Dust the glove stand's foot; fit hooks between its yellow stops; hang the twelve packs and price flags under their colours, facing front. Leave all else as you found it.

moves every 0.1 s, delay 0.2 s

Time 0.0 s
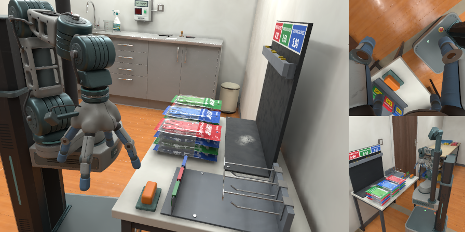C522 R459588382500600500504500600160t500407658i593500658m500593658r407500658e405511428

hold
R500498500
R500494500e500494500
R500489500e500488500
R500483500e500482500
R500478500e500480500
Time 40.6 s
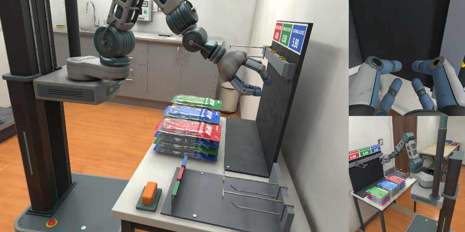C522 R573553441586548482520437425037t500472657i528500658m500528657r472500657e472469471

R497528453
R496527452
R497527453
R498528453
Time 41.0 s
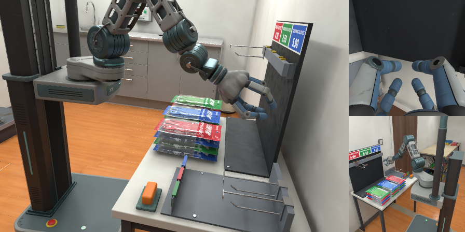C522 R572564421586547483519437425037t500472657i528500658m500528657r472500657e476478453

R498529453
R497530455
R498530460
R498529466
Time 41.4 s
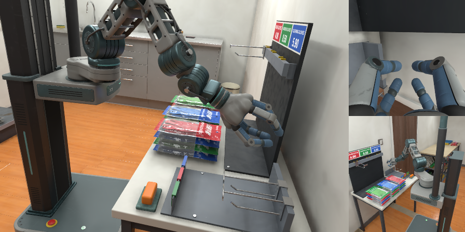C522 R572577402586547483519437425037t500472657i528500658m500528657r472500657e478491437

R499528476
R499524485
R500515494
hold
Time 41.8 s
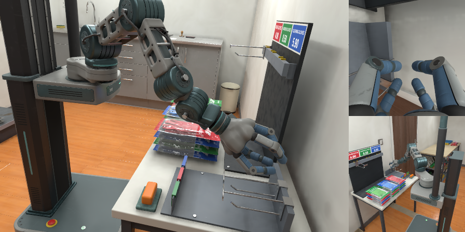C522 R572588391586547483519437425037t500472657i528500657m500528657r472500657e478504428

hold
hold
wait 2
R500512501501500500500t500504500i496500500m500496500r504500500
R500523502t500503499i494500498m500495498r505500498
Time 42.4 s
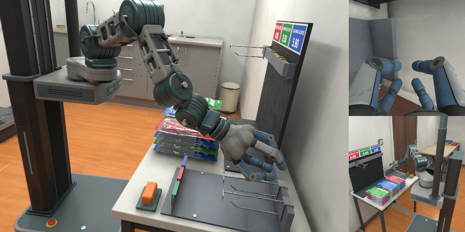C522 R572589390586547483519437425037t500472657i528500657m500528657r472500657e478505427

R500525502t500503500i497500500m500497500r503500500
R500520501t500503499i494500498m500494498r506500498
R499517501t500501501i501500501m500500501r500500501
R499515500t500503499i494500498m500495498r506500498
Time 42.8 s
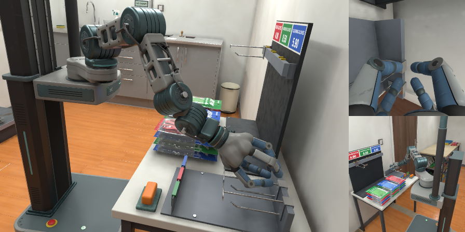C522 R572598391586547483519438424029t500476657i523500657m500524656r476500657e480513426

R500508500t500498501i502500501m500503501r498500501
R500503500500501500500t500499501m500502501r498500501
Rm500503502
hold
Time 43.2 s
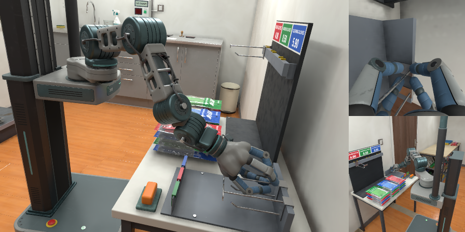C522 R572602391586547483519438424026t500477657i521500656m500522656r479500656e480516425

hold
Rt500506499i496500500m500495500r504500500
Rt500506500
Rt500505500i495500500m500495500r504500500
Rt500505500i495500500m500495500r504500500
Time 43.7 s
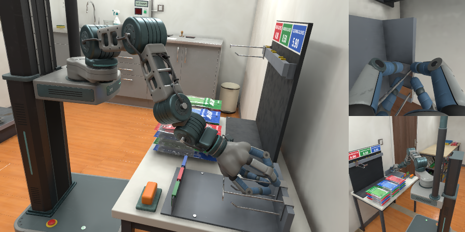C522 R572603391586547482519438424024t500479657i522500657m500522658r478500657e480516426

Rt500505500i495500500m500495500r504500500
Rt500505500i495500500m500495500r504500500
Rt500505500i495500500m500495500r504500500
Rt500505500i495500500m500495500r504500500
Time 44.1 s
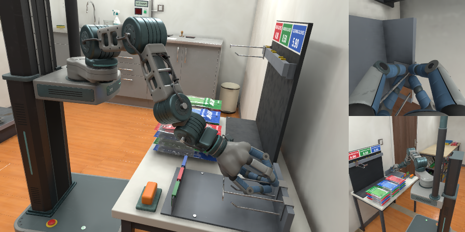C522 R572603391586547482519438424012t500485658i516500657m500516658r483500657e480516426

Rt500506500i495500500m500495500r504500500
Rt500500499i495500500m500494500r504500500
Ri494500499m500499499r505500500
Rt500506497i494500496m500494496r505500497
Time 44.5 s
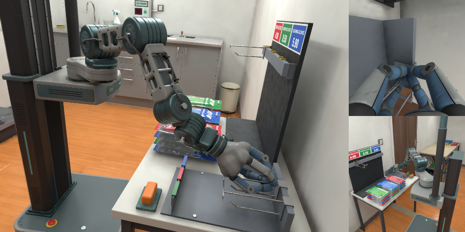C522 R572603391586547483519438424004t500489659i512500658m500512658r486500658e480516426

Rt500513495i487500492m500486492r512500493
Rt500517492i481500487m500479487r519500487
Rt500512494i487500492m500485491r515500491
R499499500
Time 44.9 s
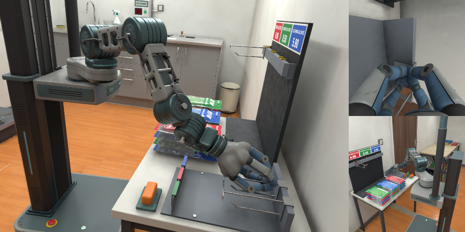C522 R572603391586547483519438424000t500491658i508500657m500510657r488500657e480516426

R499497500i489500494
R499496500t500512493i488500493m500485491r516500490
R499493500t500514492i486500492m500483490r518500489
R499491500t500515491i484500490m500481488r520500487
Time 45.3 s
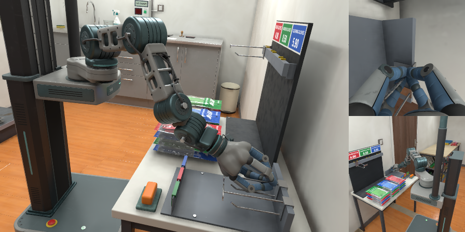C522 R572602391586547483519438424000t500491658i508500656m500510657r488500657e480515426

R499489500t500516491m500480488r521500487
R499487500
R499484500m499480488
R499482500
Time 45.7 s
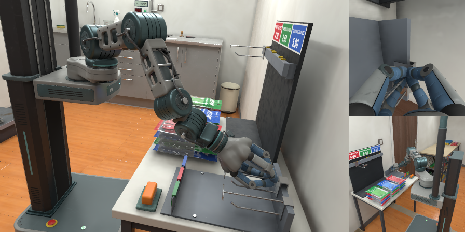C522 R572598391586547483519438424000t500491658i508500656m500509657r488500657e480512426

R500478502t500514492i488500493m499483491r518500489
R501473506t500512494i491501496m499487493r515500491
R501468515t500513492i489501494m499484491r518501489
R500464526t500515491i486501492m499482489r520501487
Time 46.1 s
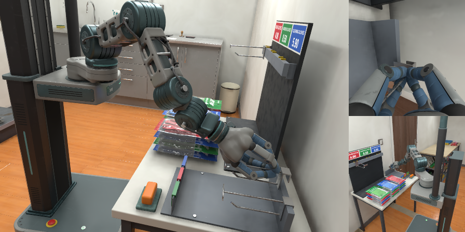C522 R572589392586547482519438424000t500491658i508500656m500510657r488500657e479504428

R501463536t500516490i484501490m499480488r522501486
R501464542i485501491m499480488r522501486
R500465545i485501491m499480488r522501486
R500467547m499481489r522501486
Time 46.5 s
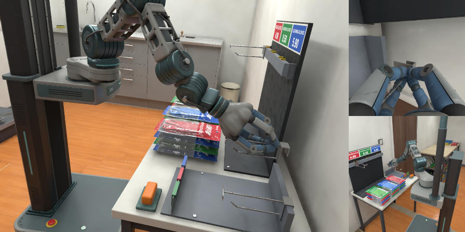C522 R571574405586547482518438424000t500491658i507500656m500509657r488500657e477488439

R500468548i486501492m498481489r522501486
R500469549i486501492m498481489r522501486
R499469549i486501492m498481489r522501486
R499470549t499516490i486501491m498481488r522501485e483476542
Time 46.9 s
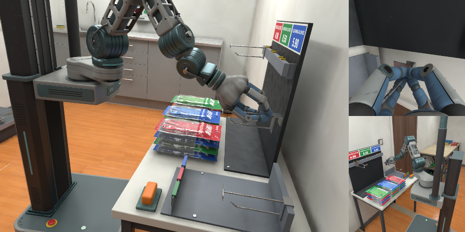C522 R570561425586547482519438424000t500491658i508500656m500509657r488500657e474475456

R499470548i486501491m498481488r522501485
R499469547i486501492m498481489r522501485
R500469549t499517490i487501492m498481489r522501486
R502469549499500501500t499517490i487501493m498482489r522501486
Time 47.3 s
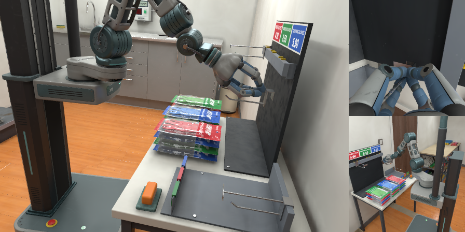C522 R569548444586547483519438424000t500491657i507500656m500509657r489500657e466466474

R503469547t499517490i487501493m498481489r522501486
R504468547t499517490i487501492m498481489r522501485
R507468547t499517490i487501492m498481489r522501485
R511468546t499517490i487501492m498481489r522501485
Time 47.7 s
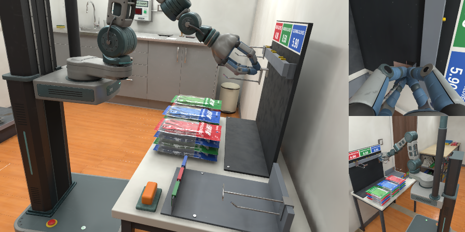C522 R569535464586548482519437425000t500491658i508500656m500509657r489500657e456462490

R514471543t499517490i487501493m497481489r522501486
R516475539t499517490i487501493m497482489r522501485
R516479532t499517490i487502493m497482489r522501485
R515484525t499517490i487502493m497482489r522501485
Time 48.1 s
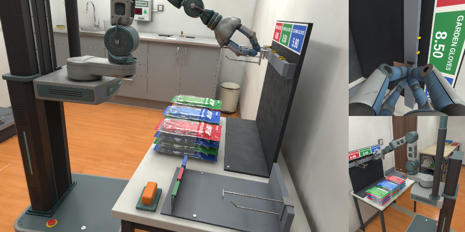C522 R574523483586548482519437425000t500491658i508500656m500510657r489500657e453462500

R511489516t499517490i487502493m497482489r522501485
R505495507t499517490i487502493m497482489r522502485
Rt499517490i487502493m497482489r522502485
Rt499517490i487502493m497482489r523502485
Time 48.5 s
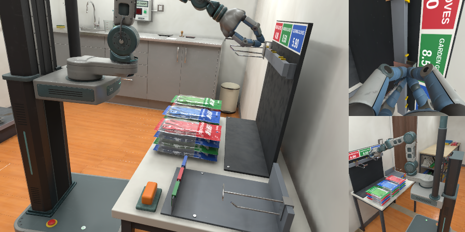C522 R578518490586548482519437425000t500491658i508500657m500510657r489500657e455462503

Rt499517490i488502493m497482489r523502485
R501500500t499517490i488502493m497482490r523502485
R506502499499499499500t499517490i488502493m497482490r523502485
R511503499t499517489i488502493m497482489r523502484
R513503498t499517490i488502494m497481489r523502485
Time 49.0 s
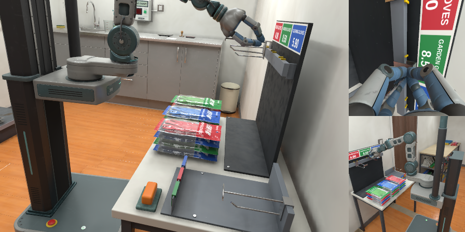C522 R579519490586548482519437425000t500491658i508500657m500510657r489500657e456462503

R512502498t499517490i488502494m497481489r523502485
R507503498t499517489i488502493m497482489r523502484
R503504499t499517489i488502493m497482489r523502484
R501506500t499517489i488502493m497482489r523502484
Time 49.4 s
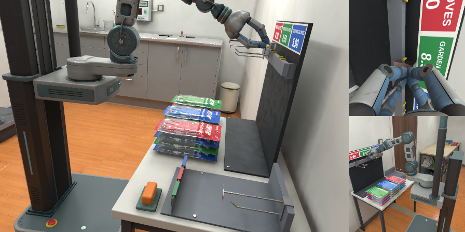C522 R584520490587547482519436425000t500491657i508500657m500510657r489500657e461462503

R500508500t499517490i489502494m497482490r523502485
R500510500t499517490i489502494m497482490r523502485
R499511500t499517490i489502494m497482490r523502485
R499511500t499517490i489502494m497482489r523502484
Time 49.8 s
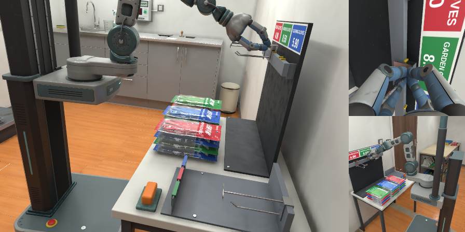C522 R584523489587547482519436425000t500491657i508500657m500510657r489500657e463463503

R499510500t499517490i489502494m497482489r523502484
R499506500t499517490i489502494m496481489r523502484
Rt499517490i489502494m496482490r523502484
Rt499517490i489502494m496482490r524502484
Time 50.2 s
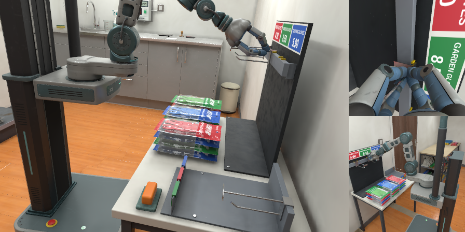C522 R584527489587547482519436425000t500491657i508500657m500510657r489500657e464463503

Rt499517489i489502494m496482489r524502484
Rt499517489i489502494m496482489r524502484
Rt499509495i495501497m498490495r513501493
Rt500500501i501500500m500500501r500500499
R499498500t500498500i502500500m500502500r498500500
R500497500t500496500i504500500m500504500r496500500
R500496500t500490499i511500500m500510499r490500500
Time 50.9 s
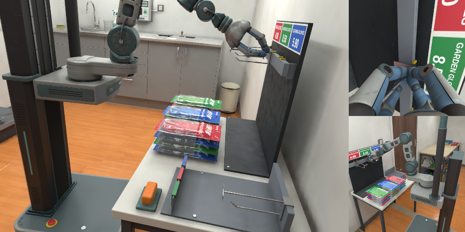C522 R584527489587547482519436425002t500489659i509500657m500511658r487500657e464463503

R500495500t500481498i517500500m500516499r482500499
R500492500t500486499m500513500
R500487500t500493500r494500500
R497481499r501500500
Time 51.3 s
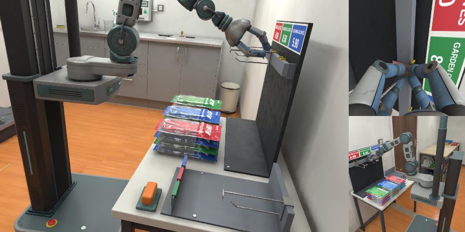C522 R584526489587547482519436425028t500475657i521500657m500522657r474500657e463463503

R493476497r503500501
R488477487t500501500
R483484473
R480496459
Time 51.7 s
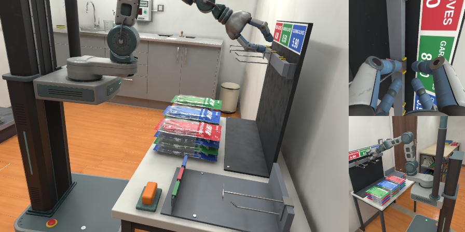C522 R582517489587547483519436425036t500472657i527500657m500527658r472500657e457462502

R481506452
R483515449
R485520450
R487524451
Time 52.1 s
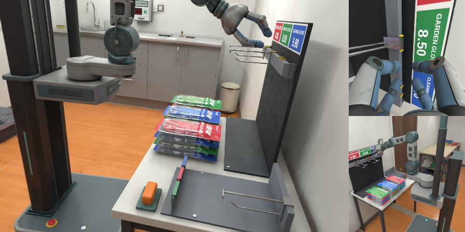C522 R575517471587547482519436425036t500473657i527500657m500527658r472500658e452462494

R489526452
R490528452
R491530452
R492531453
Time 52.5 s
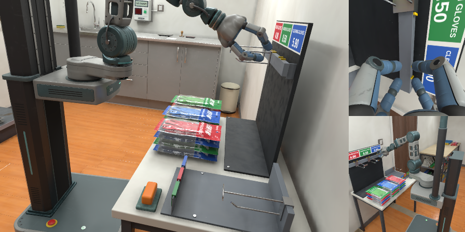C522 R571527451587547482519436425036t500473657i527500657m500527658r472500658e455462483

R494532454
R495532455
R496533455
R496533455
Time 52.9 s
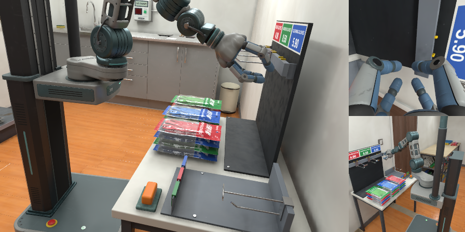C522 R568540431586547482519436425036t500473657i527500657m500527658r472500658e463466467

R497534455
R498534455501500500500
R499533455
R499533455
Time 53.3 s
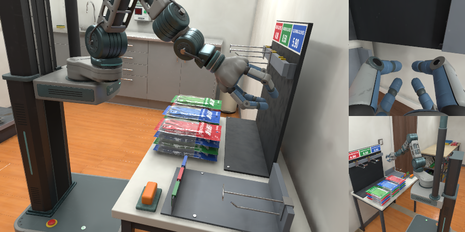C522 R568554412587547483519437425036t500473657i527500657m500527658r472500658e469476448

R499533455
R500534456
R501535456
R501535459
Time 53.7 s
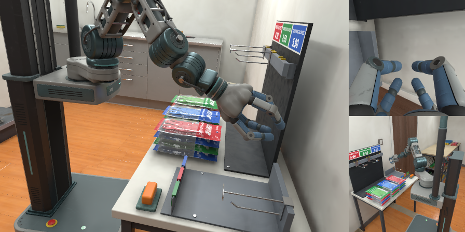C522 R568568393586547483519437425036t500473657i527500657m500527658r472500658e472490433

R500534463
R500532472
R501529482500500499500
R501521491
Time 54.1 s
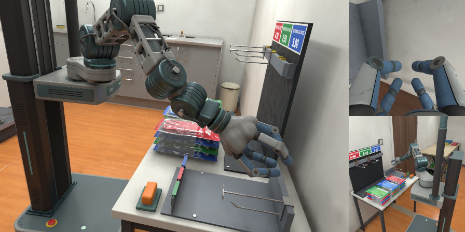C522 R568583377587547483520437425036t500473657i527500657m500527658r472500658e473508422

hold
hold
hold
hold
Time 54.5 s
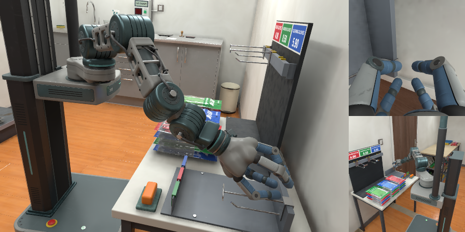C522 R569590373587546483519437425036t500473657i527500657m500527658r472500658e473515420

hold
R500500500
R500506500t500501500i499500500m500497499r503500499
R499518501500501501500t500506498i492500497m500490496r510500496
R498524501t500502500i498500500m500497499r504500499
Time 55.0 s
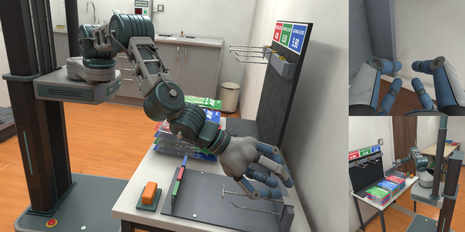C522 R569590373587546483519437425036t500473657i527500657m500527658r473500658e473515420

R499522501t500506498i491500497m500491497r509500497
R499518500t500500501i500500501m500500501r500500501
R499516500t500505498i492500497m500492497r508500497
R500512500t500500501i501500501m500501501r499500501
